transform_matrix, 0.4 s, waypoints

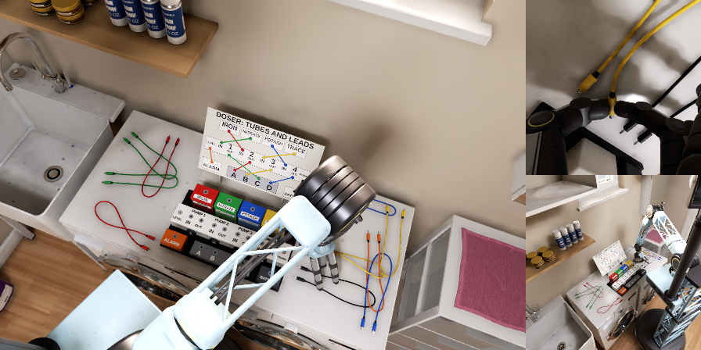R 658 -68 19, -4 -8 -100, -47 -88 9, 4, tips 0 -16 157, 30 116 164, 0 11 160, -30 116 164. Base. Camera 169 -161 1401, 39 28 -88, 64 -76 5
matrix: 0.880 -0.473 -0.040 0.658 -0.475 -0.877 -0.079 -0.068 0.003 0.088 -0.996 0.019; gripper: 0.004; thumb: 0.000 -0.016 0.157; index: 0.030 0.116 0.164; middle: 0.000 0.011 0.160; ring: -0.030 0.116 0.164
base: 0.000 0.000 0.000

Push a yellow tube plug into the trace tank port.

matrix: 0.880 -0.473 -0.040 0.659 -0.474 -0.877 -0.078 -0.068 0.002 0.088 -0.996 0.026; gripper: 0.000; thumb: 0.000 -0.008 0.153; index: 0.030 0.107 0.170; middle: 0.000 -0.003 0.152; ring: -0.030 0.110 0.169
